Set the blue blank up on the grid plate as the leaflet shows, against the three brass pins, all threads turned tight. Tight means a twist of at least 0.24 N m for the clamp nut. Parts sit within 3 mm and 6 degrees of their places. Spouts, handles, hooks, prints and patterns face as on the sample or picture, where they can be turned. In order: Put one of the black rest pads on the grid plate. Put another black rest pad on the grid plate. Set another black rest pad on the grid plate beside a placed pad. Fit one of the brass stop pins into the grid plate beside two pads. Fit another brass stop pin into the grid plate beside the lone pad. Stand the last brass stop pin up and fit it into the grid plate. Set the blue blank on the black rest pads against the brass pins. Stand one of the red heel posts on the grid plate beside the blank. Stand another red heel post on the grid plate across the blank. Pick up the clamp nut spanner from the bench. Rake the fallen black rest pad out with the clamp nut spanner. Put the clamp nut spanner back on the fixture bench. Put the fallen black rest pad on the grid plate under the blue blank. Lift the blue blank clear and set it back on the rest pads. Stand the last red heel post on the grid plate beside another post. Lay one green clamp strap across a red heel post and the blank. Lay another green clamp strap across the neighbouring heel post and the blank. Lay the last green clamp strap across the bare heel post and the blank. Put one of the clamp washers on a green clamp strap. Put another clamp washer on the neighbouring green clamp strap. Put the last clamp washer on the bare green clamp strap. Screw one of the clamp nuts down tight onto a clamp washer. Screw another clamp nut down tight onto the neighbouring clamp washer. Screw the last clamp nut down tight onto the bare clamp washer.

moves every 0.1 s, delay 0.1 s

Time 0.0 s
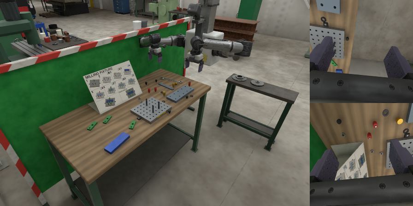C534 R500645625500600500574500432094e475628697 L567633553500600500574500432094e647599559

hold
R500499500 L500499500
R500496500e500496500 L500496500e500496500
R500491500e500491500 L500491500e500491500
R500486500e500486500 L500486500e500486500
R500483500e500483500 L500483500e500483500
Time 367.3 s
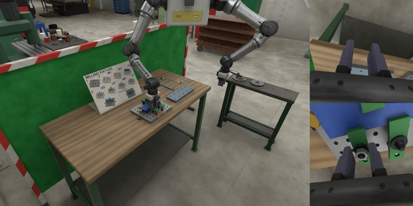C534 R495691523500600500556500583028e455609584 L628674570500600500440500420028e688573576

R500499500500441500500
R500500500500440500500
R500500500500440500500
R500500500500441500500e493485484
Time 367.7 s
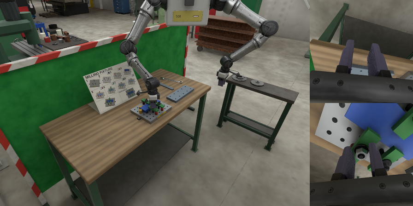C534 R495691523500600500470500596028e451604579 L628674570500600500440500420028e688573576

R500499500500441500500
R500499499500441500500
R501500500500441500500
R500500500500443500500
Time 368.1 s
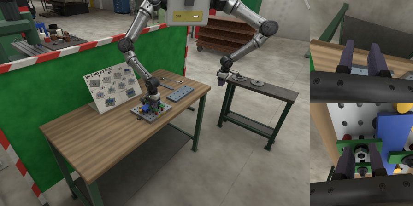C534 R495691523500600500407500538028e449598572 L628674570500600500440500420028e688573576

R500500500500452500500
R500500500500464500472
R500500500500480500500
hold
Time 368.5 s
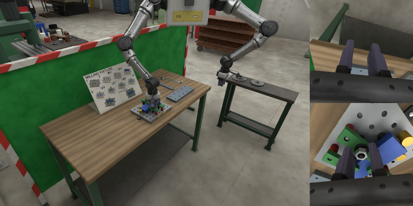C534 R495691523500600500403500474028e449595569 L628674570500600500440500420028e688573576

R500500500500499500500
hold
hold
hold
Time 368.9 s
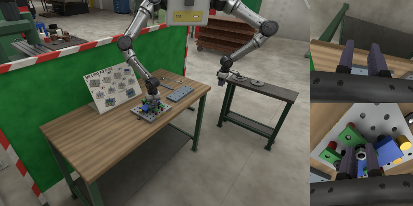C534 R495691523500600500404500472018e449595569 L628674570500600500440500420028e688573576

hold
R500500500500513500500
R500500500500528500500
R500500500500541500500
R500500500500551500500
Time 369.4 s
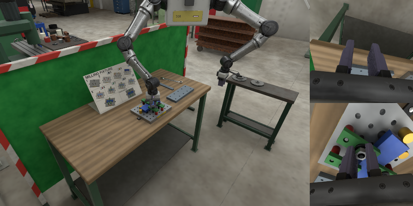C534 R495691523500600500400500509018e449597571 L628674570500600500440500420028e688573576

R500500500500555500500
R500500500500556499500
R500500500500557499500
R500500500500557500500
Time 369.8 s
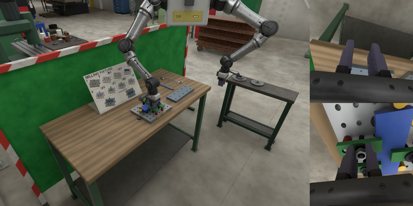C534 R495691523500600499440501580018e450602577 L628674570500600500440500420028e688573576

R500500500500556500500
R500500500500556499500
R500500500500556499500
R500500500500557500500
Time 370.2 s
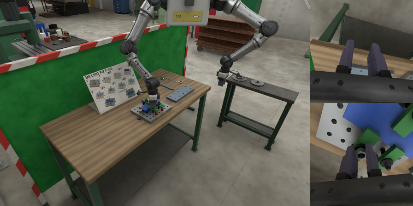C534 R495691523500600499519501598018e453607582 L628674570500600500440500420028e688573576

R500500500500557500500
R500500500500556499500
R500500500500556499500e510510511
R500500500500556500500
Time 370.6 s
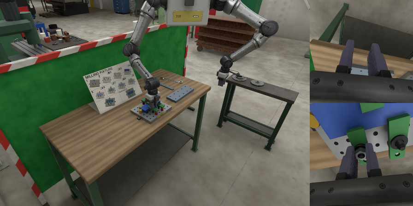C534 R495691523500600499586500550018e458612588 L628674570500600500440500420028e688573576

R500500500501556500500
R500500500500556499500
R500500500500557499500
R500500500500557499500
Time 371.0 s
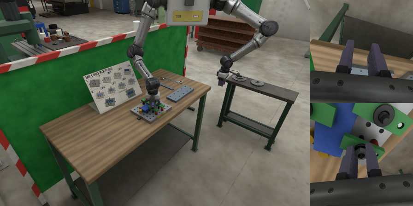C534 R495691523500600500595500469018e465618594 L628674570500600500440500420028e688573576

R500500500500556500500
R500500500500556500500
R500500500500556500500
R500500500500556499500e523509508
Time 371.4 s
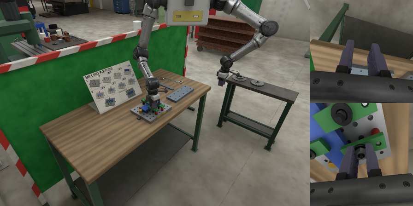C534 R495691523500600500540500408018e475623599 L628674570500600500440500420028e688573576

R500500500500556499500
R500500500500556500500
R500500500500556500500
R500500500500556500500
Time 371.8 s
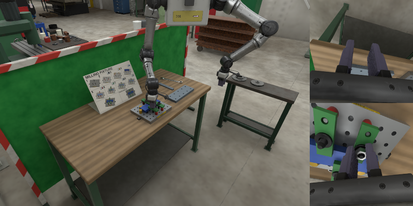C534 R495691523500600500458500409018e487626602 L628674570500600500440500420028e688573576

R500500500500556499500e530503502
R500500500500555499500
R499500500500546500500e532500498
R500500500501534500510e531499497
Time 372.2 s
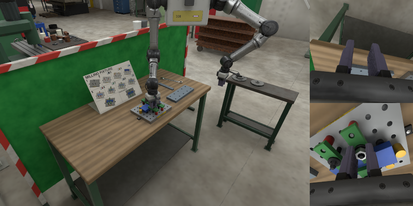C534 R495691523501600499406500466018e501627602 L628674570500600500440500420028e688573576

R500501500501518500500
R500500500500506500500
hold
hold
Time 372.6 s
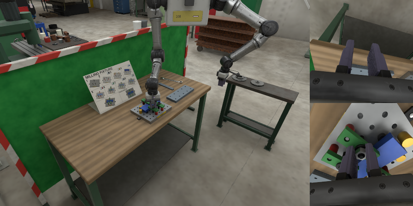C534 R495691523500600500402500482026e506626602 L628674570500600500440500420028e688573576

R500500500
hold
hold
hold
R500500500500486500500
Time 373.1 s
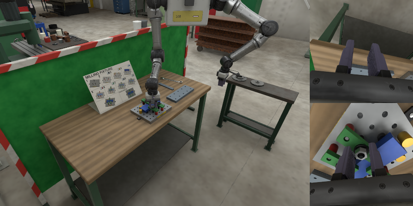C534 R495691523500600500402500482028e506626602 L628674570500600500440500420028e688573576

R500500500500471500500
R499500500500457500500
R500500500500447500500
R500500500500442500500e464498499
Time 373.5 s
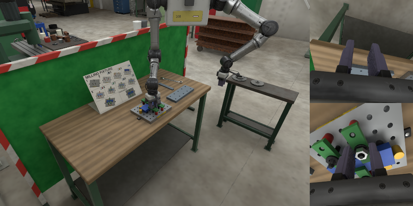C534 R495691523500600500429500429028e496627603 L628674570500600500440500420028e688573576

R500500500500441500500
R499500500500440500500
R500500500500440499500
R500500499500441499500
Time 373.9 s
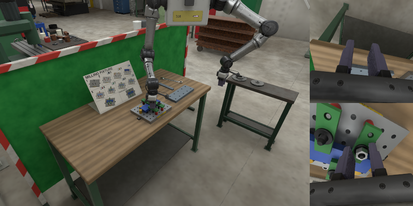C534 R495691523500600500511500401028e482625601 L628674570500600500440500420028e688573576

R500500499500441500500e469490490
R500500500500441500500
R500499500500441500500
R500499500500441499500
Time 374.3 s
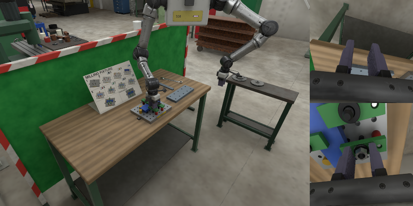C534 R495691523500600500584500446028e470620596 L628674570500600500440500420028e688573576

R500500499500441499500
R500500500500441500500
R500500500500440500500
R500500500500440500500
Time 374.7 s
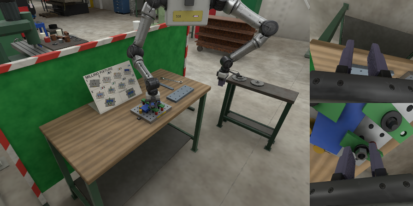C534 R495691523500600500595500532028e461615591 L628674570500600500440500420028e688573576

R500500500500441500500
R500499500500441500500
R500499500500441500500
R500500500500441500500
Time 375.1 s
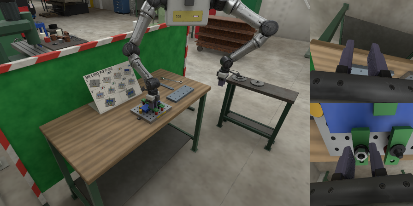C534 R495691523500600500535500593028e455609585 L628674570500600500440500420028e688573576

R500500499500441500500
R500500499500441500500
R500500500500441500500
R500500500500440500500
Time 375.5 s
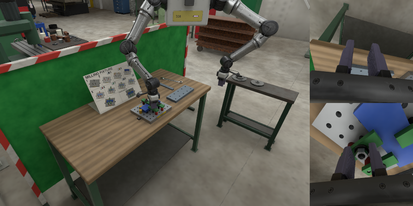C534 R495691523500600500450500587028e452604579 L628674570500600500440500420028e688573576

R500499500500440500500
R500499500500441500500
R501500500500443500500
R500500500500452500500
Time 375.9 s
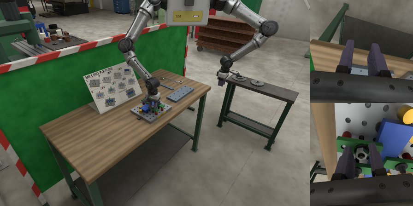C534 R495691523500600500401500517028e450599573 L628674570500600500440500420028e688573576

R499500500500464500472
R500500500500480500500
R500500500500493500500
hold
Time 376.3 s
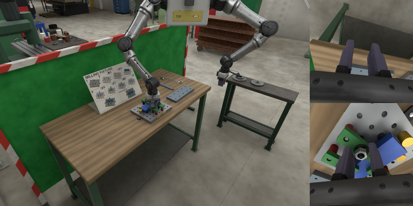C534 R495691523500600500402500482028e449597571 L628674570500600500440500420028e688573576

R500500500
hold
hold
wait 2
R500500500500514500500
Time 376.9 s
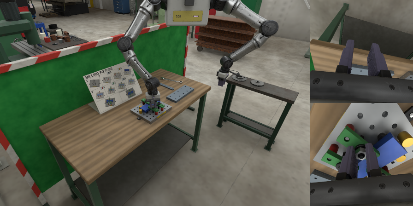C534 R495691523500600500402500482018e449597571 L628674570500600500440500420028e688573576

R500500500500529500500
R500500500500543500500
R500500500500554500500
R500500500500559500500
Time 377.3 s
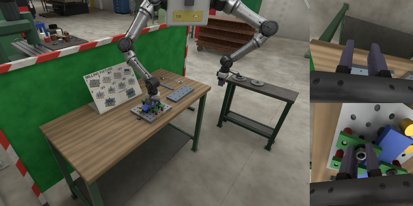C534 R495691523500600499405500531018e450601575 L628674570500600500440500420028e688573576

R500500500500560499500
R500500500500559499500e504510511
R500500500500559500500
R500500500500560500500
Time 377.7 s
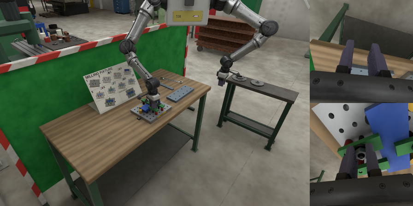C534 R495691523500600499464501593018e452605580 L628674570500600500440500420028e688573576

R500500500500560499500
R500500500500559499500
R500500500500559500500
R500500500500560500500
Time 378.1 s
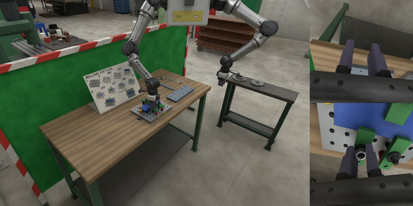C534 R495691523500600500550500586018e456611586 L628674570500600500440500420028e688573576

R500500500500560500500
R500500500500559499500
R500500500500559499500
R500500500500560500500
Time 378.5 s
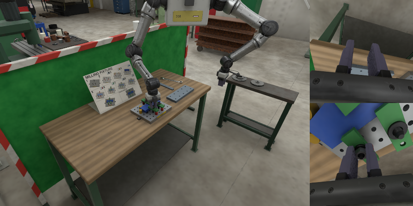C534 R495691523500600500599500515018e463617593 L628674570500600500440500420028e688573576

R500500500500560500500
R500500500500560499500e520510511
R500500500500559499500
R500500500500559499500
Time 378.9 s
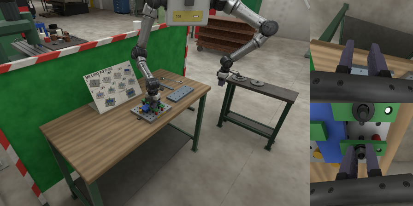C534 R495691523500600500573500432018e473622598 L628674570500600500440500420028e688573576

R500500500500559499500
R500500500500559500500
R500500500500558500500
R500500500500548500500
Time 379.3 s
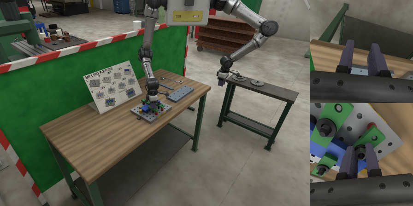C534 R495691523500600500494500400018e486625602 L628674570500600500440500420028e688573576

R500500500500535500510e517503502
R500500500500520500500
hold
hold
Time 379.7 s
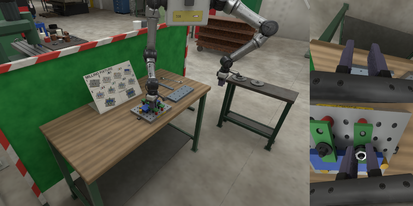C534 R495692523500600500451500413025e491626602 L628674570500600500440500420028e688573576

hold
hold
hold
R500500500500490500500
R500500500500478500500
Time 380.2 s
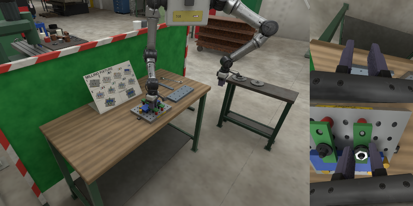C534 R495692523500600500453500412028e490626602 L628674570500600500440500420028e688573576

R499500500500466500500
R500500500500458500500
R500500500500455500500
R500500500500456499500e474493493
